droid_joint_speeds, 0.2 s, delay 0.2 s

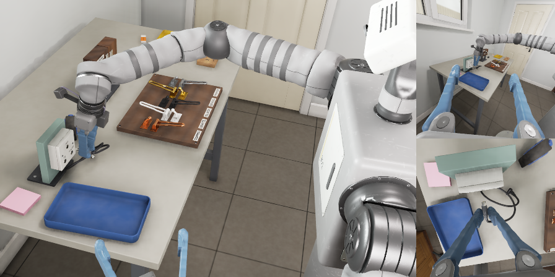R joints 92 25 -104 66 -119 89 -160, 700 -209 115, 17 -8 -98, -8 -99 7, 12. L joints 2 34 28 125 -94 93 -69, 423 252 328, 38 -92 -7, -92 -39 -1, 124. Camera 294 758 960, 6 -79 -61, -99 -14 9

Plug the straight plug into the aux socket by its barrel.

[0.00, 0.00, 0.00, 0.00, 0.00, 0.00, 0.00, 1.00, 0.00, 0.00, 0.00, 0.00, 0.00, 0.00, 0.00, 0.00]
